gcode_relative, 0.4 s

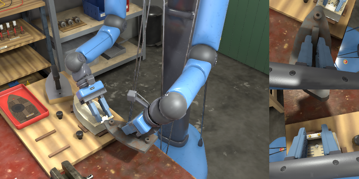R 466 -12 862, 20 68 -71, 96 -29 -1, 31. L 514 133 915, -3 -68 -73, -100 3 1, 14. Base. Camera 1129 570 1623, -67 -45 -59, -55 84 -1

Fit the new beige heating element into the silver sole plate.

T1 G91 G1 X-0.3 Y-0.6 Z-10.2 A0.0 B0.0 C0.0 S21.5
T2 G91 G1 X0.0 Y0.0 Z0.0 A0.0 B0.0 C0.0 S0.3
